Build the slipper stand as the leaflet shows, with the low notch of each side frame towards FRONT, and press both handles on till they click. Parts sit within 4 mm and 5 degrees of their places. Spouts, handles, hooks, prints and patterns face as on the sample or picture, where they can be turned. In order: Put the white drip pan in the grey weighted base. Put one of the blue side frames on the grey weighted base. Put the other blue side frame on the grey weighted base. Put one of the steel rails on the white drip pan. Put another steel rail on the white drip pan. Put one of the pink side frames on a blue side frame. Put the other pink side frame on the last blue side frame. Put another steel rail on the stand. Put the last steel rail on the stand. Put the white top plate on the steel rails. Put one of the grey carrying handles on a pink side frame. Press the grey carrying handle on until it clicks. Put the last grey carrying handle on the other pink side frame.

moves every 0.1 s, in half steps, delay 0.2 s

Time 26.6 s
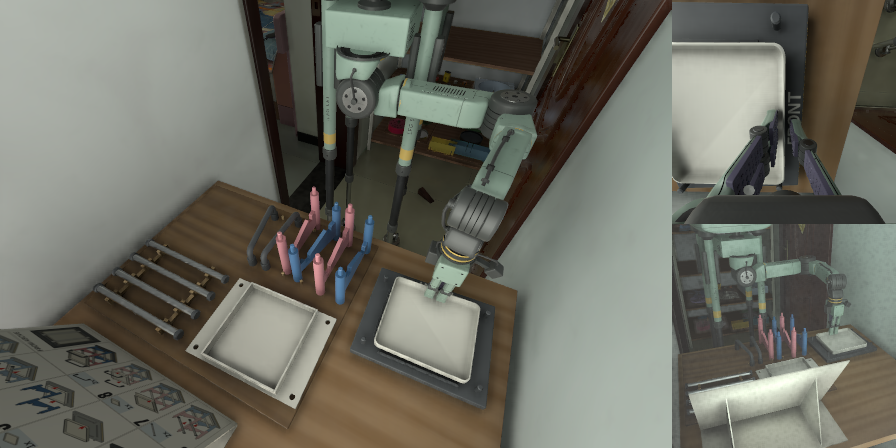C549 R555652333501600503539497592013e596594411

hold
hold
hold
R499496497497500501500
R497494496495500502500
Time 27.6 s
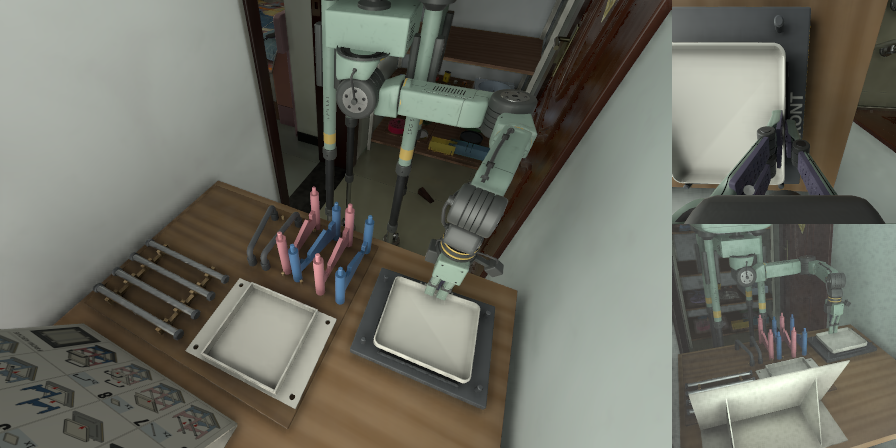C549 R554651332500600499539501592003e597594412

hold
hold
hold
R500502500
R498504499
R498506499
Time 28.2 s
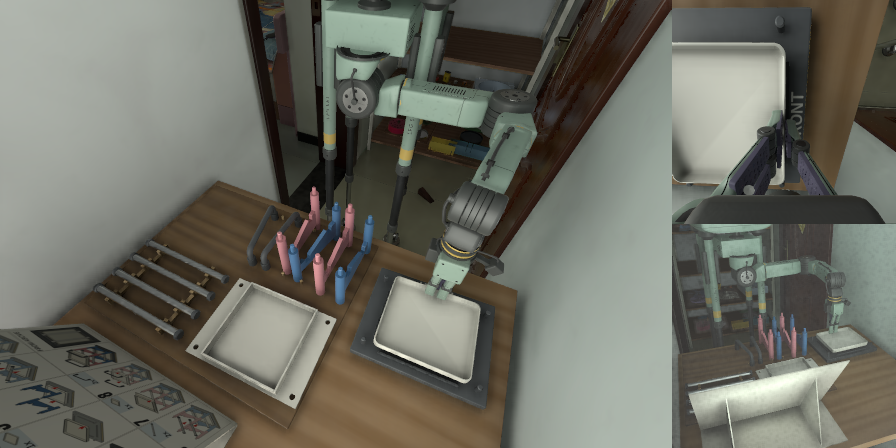C549 R554651332500600499539501592003e597594412

R498506499
R500508500
R500508500
R500506500
R500506500
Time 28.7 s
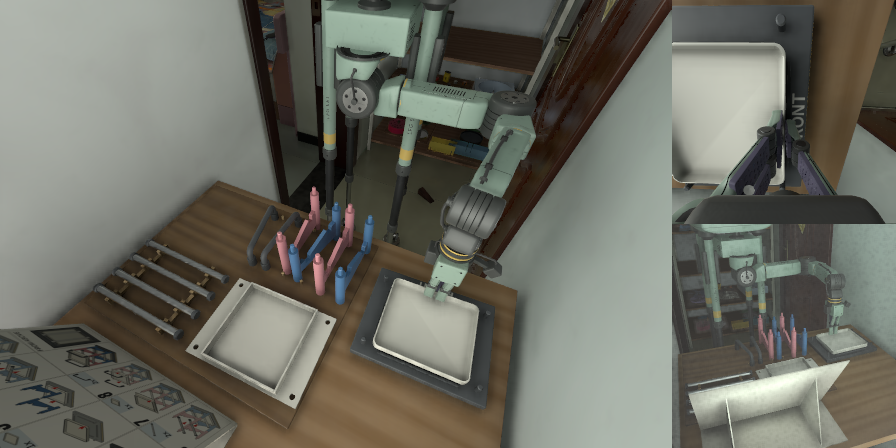C549 R554653332500600499539501592003e597595412

R500506500
hold
R500500500
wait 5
R502500501500500500510
R502500501500500500508
hold
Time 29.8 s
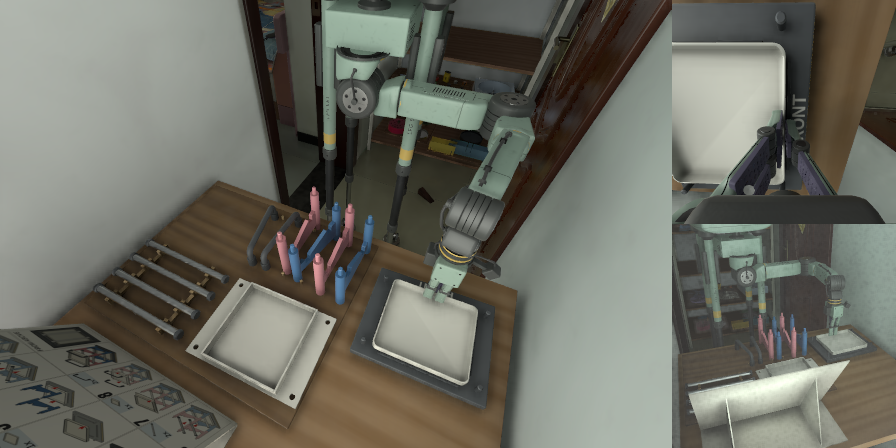C549 R554654332499600499539501592003e597596412

hold
R498496499
R500484500
R497464501
R491440504500504500500
